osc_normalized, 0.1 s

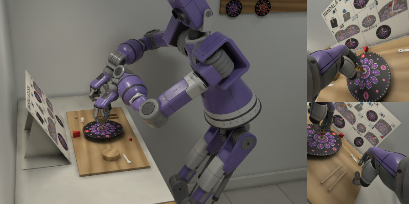R 449 -277 86, 0 0 -100, 97 26 0, 13, tips 17 27 106, 17 67 108, 6 44 74, -10 40 66. L 466 -76 84, -1 0 -100, -91 -42 0, 17, tips 15 -29 124, 24 -62 126, 6 -62 125, -10 -42 56. Base. Camera 727 1611 921, -26 -88 -40, -96 27 3

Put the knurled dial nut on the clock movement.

[0.000, 0.000, 0.000, 0.000, 0.000, 0.000, 0.72, 0.000, 0.000, 0.000, 0.000, 0.000, 0.000, 0.000, 0.000, 0.000, 0.000, 0.000, 0.000, -0.004, -0.001, -0.014, 0.002, -0.013, 0.000, 0.94, 0.000, 0.000, 0.000, 0.000, 0.000, 0.000, 0.000, 0.000, 0.000, 0.000, 0.000, 0.000, 0.000, 0.000, 0.000]
